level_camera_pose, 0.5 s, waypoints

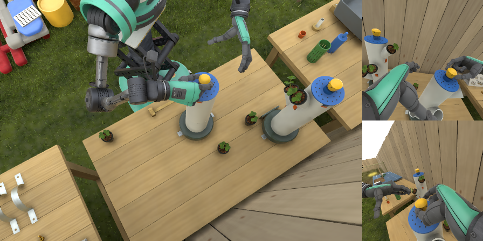R 65 676 369, 49 61 63, 86 -19 -48, 13, tips 23 34 122, 14 78 124, 7 45 63, -10 43 56, -22 42 51. L 148 699 473, -61 57 -55, -67 2 75, 96, tips 16 27 114, 21 -121 115, 4 -121 116, -12 -122 112, -28 -115 94. Base. Camera 1138, 0 95 32, 100 0 0
R516669342549561563586481452013t500500500i500500500m500500500r500500500l500500500 L537675368439557445433502575096t500500500i500500500m500500500r500500500l500500500 B500500500

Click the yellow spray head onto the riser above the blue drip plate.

R517669343547562563587482453000t499537480i511443473 L537675368439557445433501575096i500501500l499497497
